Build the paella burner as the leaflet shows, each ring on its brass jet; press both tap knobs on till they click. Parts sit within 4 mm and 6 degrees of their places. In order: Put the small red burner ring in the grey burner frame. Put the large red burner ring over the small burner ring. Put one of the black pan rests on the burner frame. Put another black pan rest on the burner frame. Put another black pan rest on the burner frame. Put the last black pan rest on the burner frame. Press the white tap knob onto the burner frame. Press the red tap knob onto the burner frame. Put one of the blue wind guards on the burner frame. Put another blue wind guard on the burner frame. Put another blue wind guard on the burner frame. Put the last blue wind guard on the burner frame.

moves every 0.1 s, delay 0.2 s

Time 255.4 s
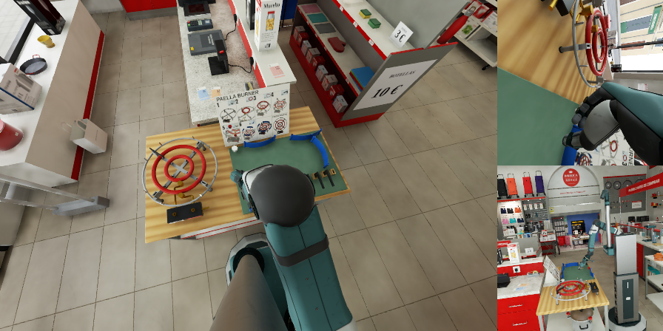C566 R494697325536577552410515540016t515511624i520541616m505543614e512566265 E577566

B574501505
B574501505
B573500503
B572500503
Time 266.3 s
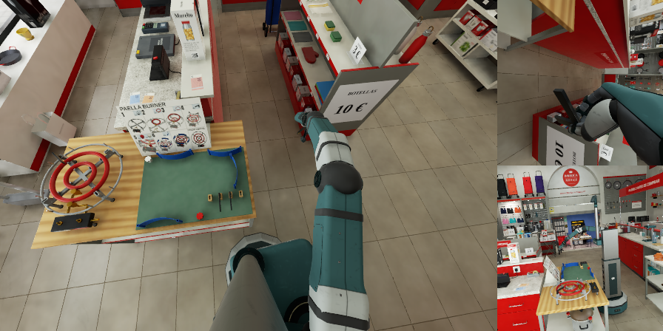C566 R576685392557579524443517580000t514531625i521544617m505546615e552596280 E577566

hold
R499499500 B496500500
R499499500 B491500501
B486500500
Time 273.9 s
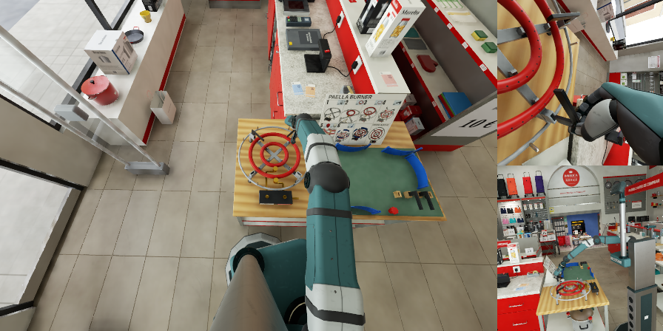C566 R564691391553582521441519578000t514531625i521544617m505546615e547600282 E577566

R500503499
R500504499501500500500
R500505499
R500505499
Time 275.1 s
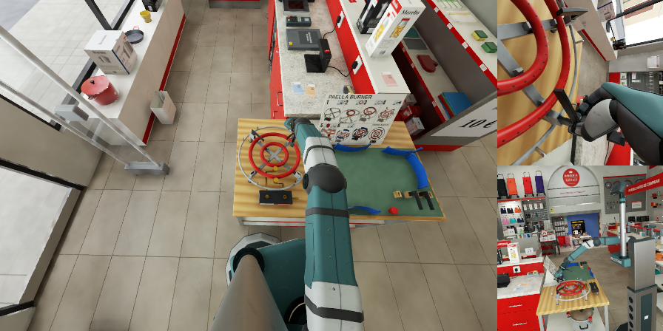C566 R564697391554582522441518579000t514531625i521544617m505546615e547604282 E577566

R500504499
R500504499
R500504500
R500505500
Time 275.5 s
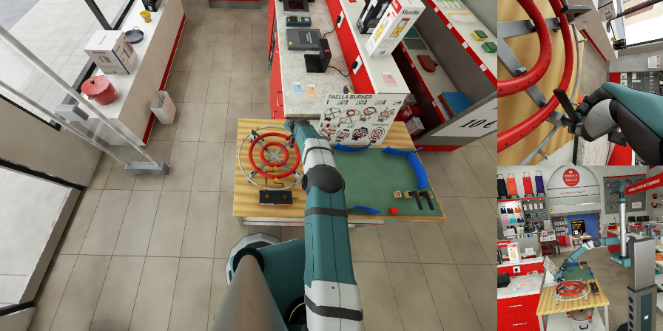C566 R564699391554582522441518579000t514531625i521544617m505546615e547606282 E577566

R500505499
R500504499
hold
hold
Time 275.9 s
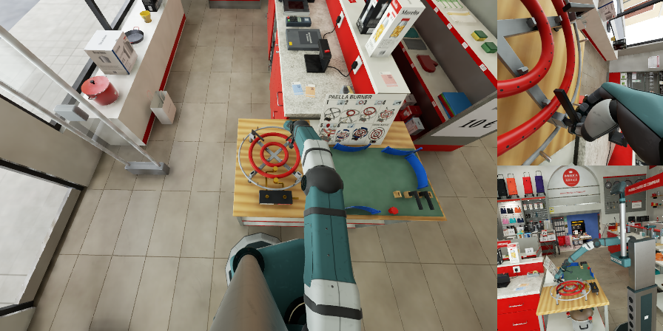C566 R564701391554582522441518579000t514531625i521544617m505546615e547608283 E577566

Rt502509497i500496498m500496498
Rt503476500i499494497m500494497
R500504499t505473499i499492495m501492496
Rt507473499i497491494m501493496
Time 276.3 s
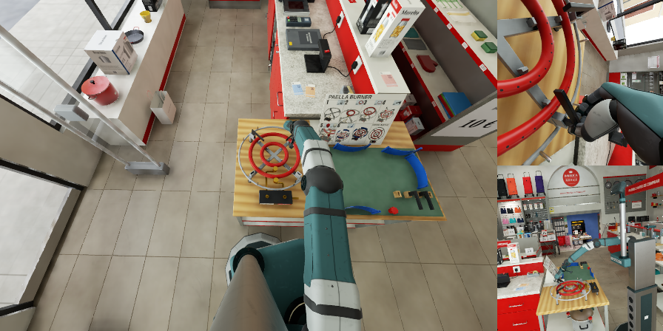C566 R564701391554582522441518579001t514529625i521544617m505545615e547608283 E577566

Rt499490499i497492495m501495498
R502501497t496501500i500494497m500498499
Rt495506501i500496498m500501500
Rt497506500i500498498m500503500
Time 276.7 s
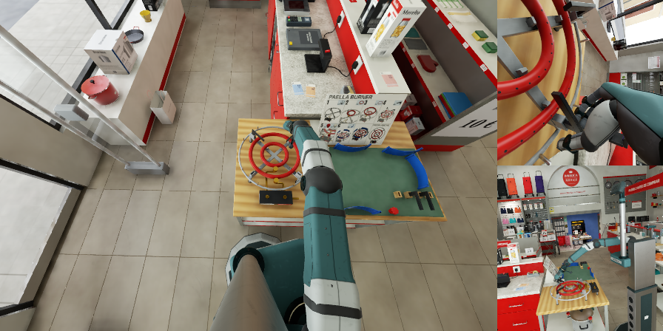C566 R564701391554582522441518579022t518503624i520539615m505540613e547609282 E577566

Rt499504500i500500499m500505501
Ri500501500m500505502
Ri501501500m500501501
Rm500498500
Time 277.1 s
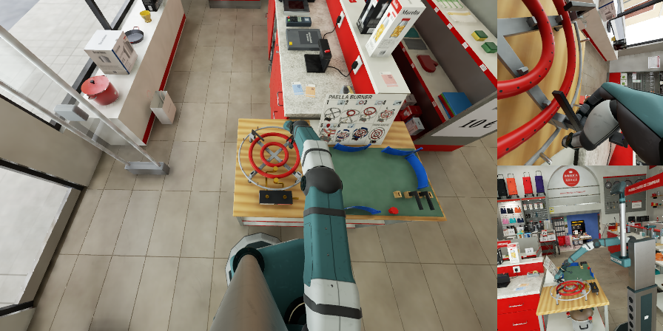C566 R564701391554582522441518579018t514509625i520541615m505544614e547609282 E577566

hold
R498499500i500498500
R496496502i499496499
R496489503i499495499
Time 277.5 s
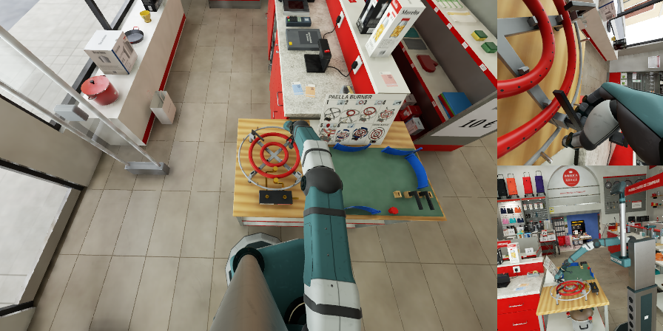C566 R564701391553582522441518579018t514510625i521543616m505544614e547609282 E577566

R496482502500499500500i499498500
R492476499i500501500
R485476494500498500500t500501500i500502500
R470483486500496500500i500502500
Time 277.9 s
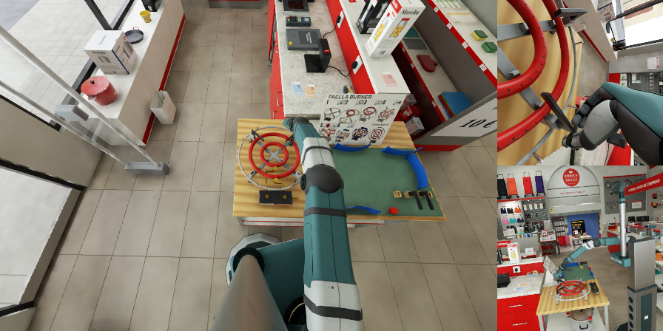C566 R562696392553582522440518578016t514510625i520539616m505543614e547606282 E577566

R457494479500494500500
R452500475500493500500
R452502473500493500500t501500500
R453502471500493500500
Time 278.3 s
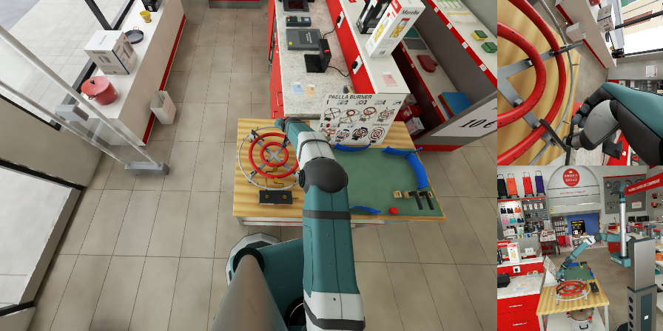C566 R548690386551582526435517574016t514510625i520540615m505543614e541592281 E577566

R455503469500492500500
R455503468500492500500
R456503466499492500500
R457502465499492500500
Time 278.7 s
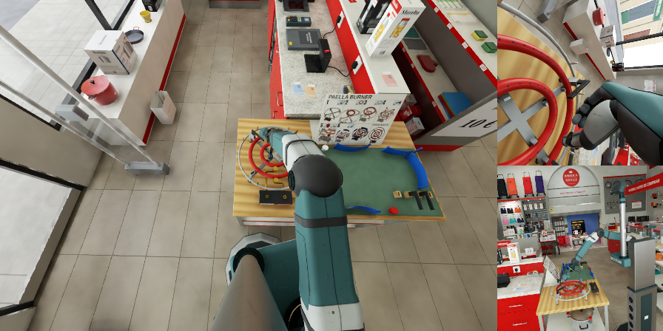C566 R528691373548581533427517566016t515510625i520540615m505543614e532581277 E577566

R458502463500492500500
R459503461500492501500
R461503460500492501500
R463503458500492500500
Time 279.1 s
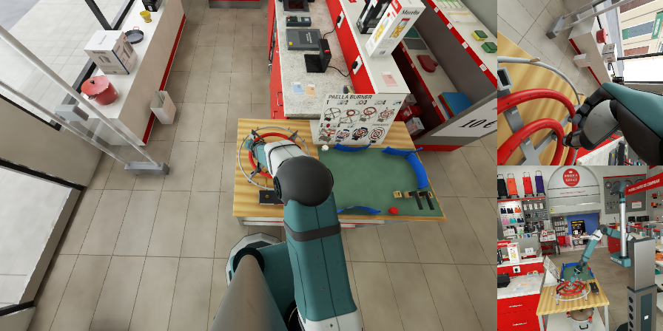C566 R509692357544581539419517556016t515510625i520540615m505543614e523573272 E577566

R465503457499491500500
R467504455500491500500
R471505457500492500500
R480508469499495500500
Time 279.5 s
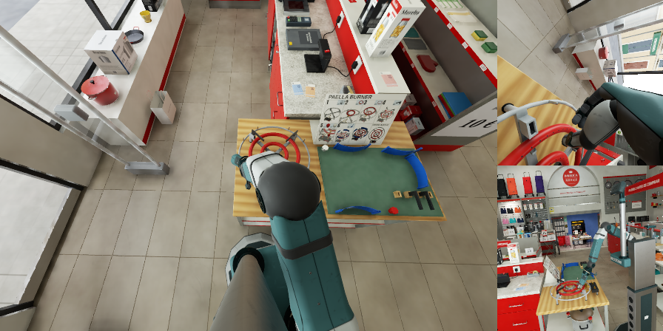C566 R493694339538581544412517545016t515510625i520540615m505543614e515567267 E577566

R489510484499497500500
R494508494
hold
R499500499
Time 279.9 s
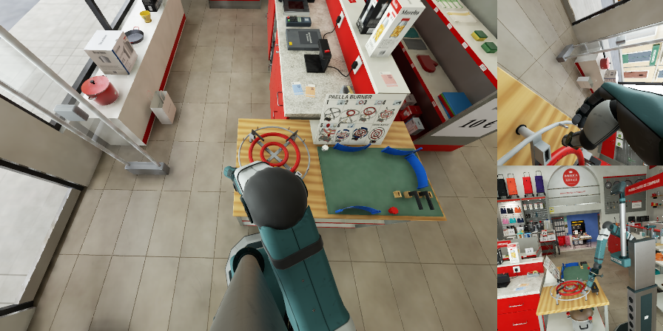C566 R486697328535581547409517539016t515510625i520540615m505543614e509566264 E577566

hold
hold
hold
hold
R500501500
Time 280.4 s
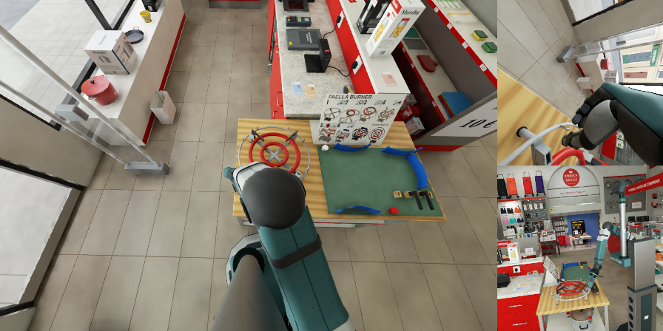C566 R486698328535581546409517539016t515510625i520540615m505543614e509567264 E577566

hold
hold
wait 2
B500500490
B500500472
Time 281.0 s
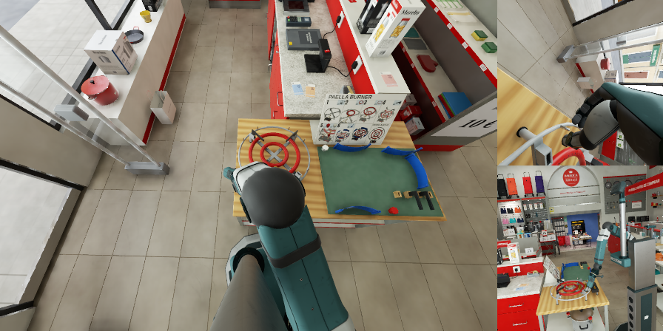C566 R486698328535581546409517539016t515510625i520540615m505543614e509567264 E577566

R502499500 B500500454
B500500444
B500500441
B500500446
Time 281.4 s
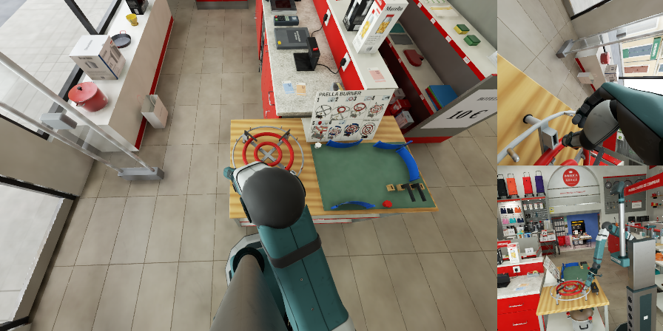C566 R486698328535581546409517539016t515510625i520540615m505543614e509567264 E577566

B500500458
B500500476
B501500493
R499500499 B504500501
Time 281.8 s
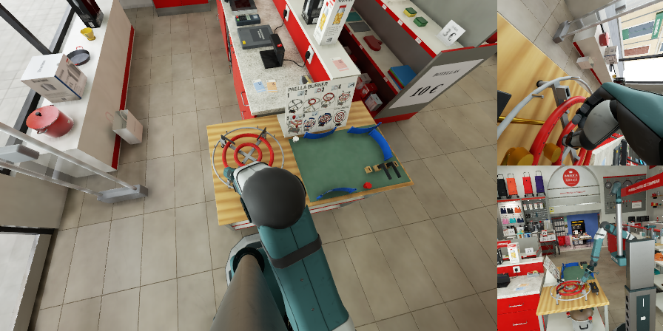C566 R486698328535581546409517539016t515510625i520540615m505543614e509567264 E577566

B509500502
R501500500 B514500501
B519500501
B523500500
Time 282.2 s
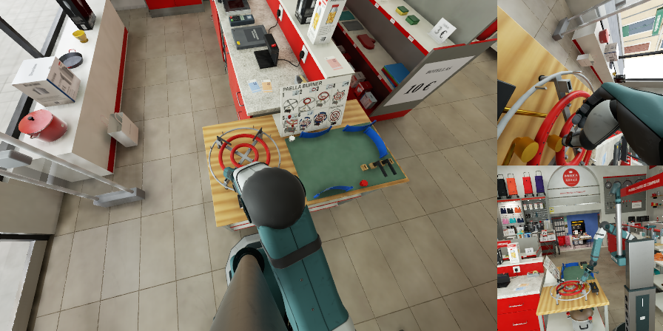C566 R486698328535581546409517539016t515510625i520540615m505543614e509567264 E577566

B527500500
B532500500
B536500500
B540500500
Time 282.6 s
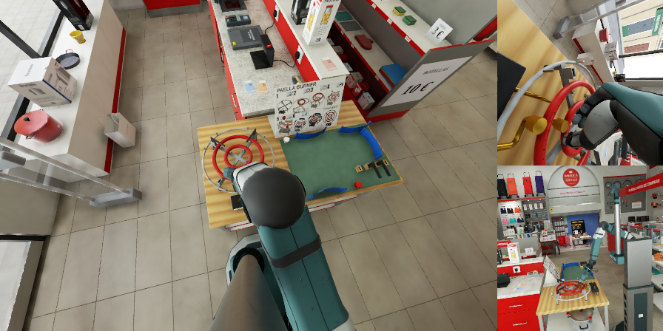C566 R486698328535581546409517539016t515510625i520540615m505543614e509567264 E577566

B544500500
B548500500
B551500500
B554500500
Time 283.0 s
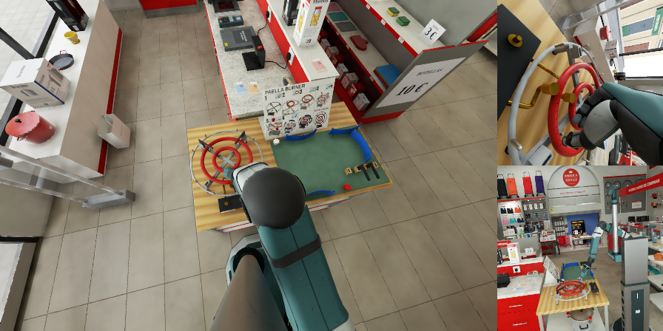C566 R486698328535581546409517539016t515510625i520540615m505543614e509567264 E577566

B558500500
B561500501
B564500501
B566500500
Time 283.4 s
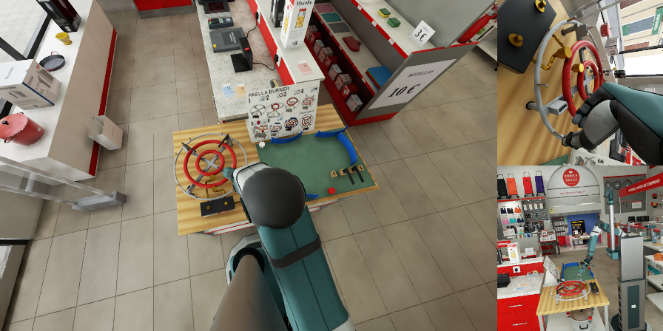C566 R486698328535581546409517539016t515510625i520540615m505543614e512567265 E577566

B568500500
B570500500
B571500500
B573500500
